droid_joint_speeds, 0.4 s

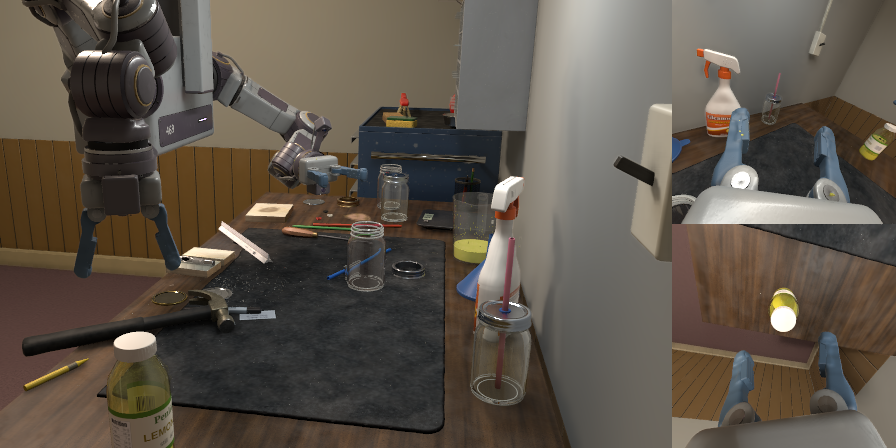R joints 163 50 -29 74 50 -49 -28, 261 -605 264, 0 0 -100, 89 45 0, 72. L joints 59 24 79 113 -40 34 45, 402 -85 251, 70 -71 0, -71 -70 0, 72. Torso joints 644. Base. Camera 570 -1164 483, -16 95 -28, 99 17 1

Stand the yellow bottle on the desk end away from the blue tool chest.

done
